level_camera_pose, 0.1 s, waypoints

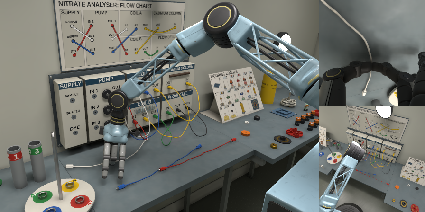R -183 627 937, -16 98 -9, 23 -5 -97, 0, tips 0 -11 159, 30 113 166, 0 7 162, -30 113 166. Base. Camera 652, 1 37 93, 100 -3 0
R454657484484598491523495403000t500500500i500500500m500500500r500500500 B500500500

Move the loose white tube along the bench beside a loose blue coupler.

R459654482484598491523495403001t500524481i500492505m500463466r500492505
